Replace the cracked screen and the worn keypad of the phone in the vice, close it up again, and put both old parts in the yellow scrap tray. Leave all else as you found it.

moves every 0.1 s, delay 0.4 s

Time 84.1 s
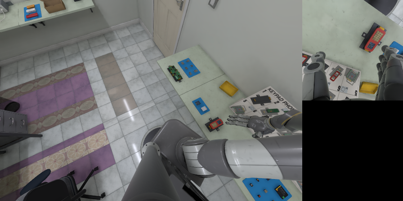C569 R661686269500600500423500564152t500408676i530590678m500590678r470590678e605537244 E539569

hold
hold
hold
hold
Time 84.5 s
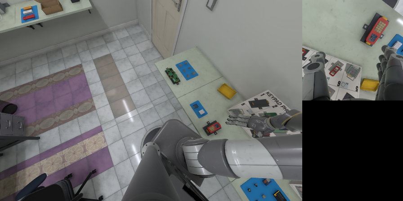C569 R661685269500600500423500564152t500408676i530590678m500590678r470590678e605537245 E539569

hold
hold
hold
E488498
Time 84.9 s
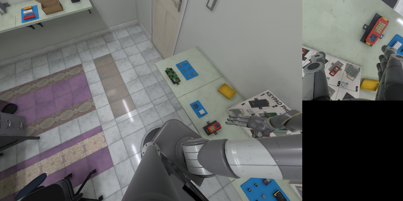C569 R661685269501600500423500564152t500408676i530590678m500590678r470590678e605537245 E539569

E464493
E431486
E400479
E374474
E359471
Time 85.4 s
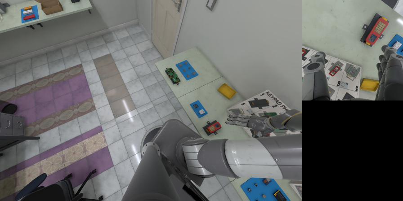C569 R660685273501600500422500562152t500408676i530590678m500590678r470590678e605537247 E537569

E355470
E363472
E383476
E413482
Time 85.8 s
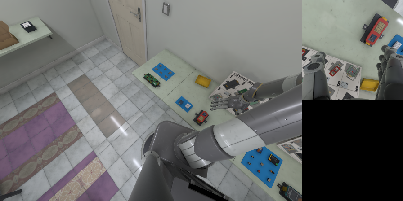C564 R629687337500600501403500523152t500408676i530590678m500590678r470590678e590539290 E512563

E448489
hold
hold
hold
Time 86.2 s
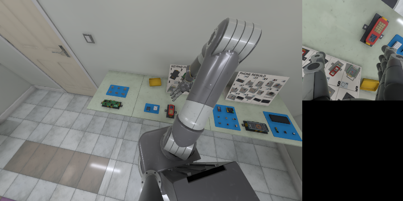C557 R552689389500600501406500466152t500408676i530590678m500590678r470590678e545541329 E479557

hold
hold
hold
R497502495500502500500t500504500i500496500m500496500r500496500
